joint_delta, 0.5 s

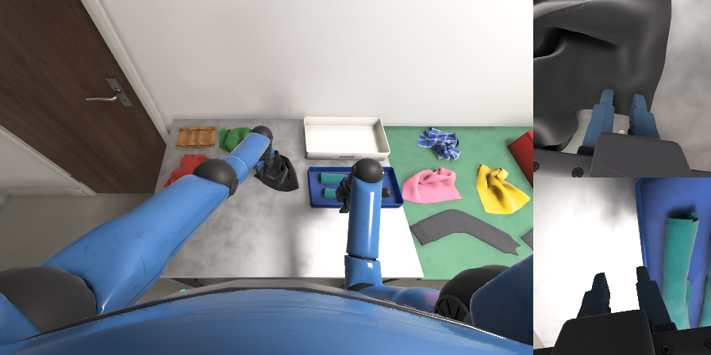R joints 8 -1 110 0 -109 -99, 422 -264 106, 1 0 -100, 100 2 1, 31. L joints -20 48 18 0 -66 -111, 613 18 17, 0 0 -100, -74 67 0, 20. Torso joints 807. Base. Head 0 60. Camera 97 0 866, 50 0 -87, 0 -100 0

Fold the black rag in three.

R512418553523666491500 L502457602500442502517 B500500500
